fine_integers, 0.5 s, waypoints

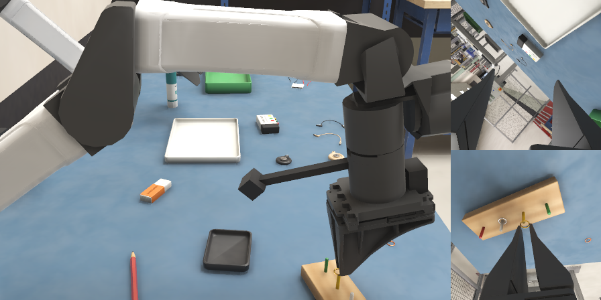R 537 -215 901, 18 3 -98, -15 99 0, 11. L 287 323 960, 79 -19 -58, -23 79 -57, 75. Camera 447 -689 1259, -9 90 -42, 100 10 0
53653,-21549,90147,-2204,29536,211,1074,28677,32332,95986,-5978,21688,-5541,7500

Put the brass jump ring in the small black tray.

42305,-16824,91437,-4621,28117,708,842,28678,32326,95988,-5974,21689,-5542,7500
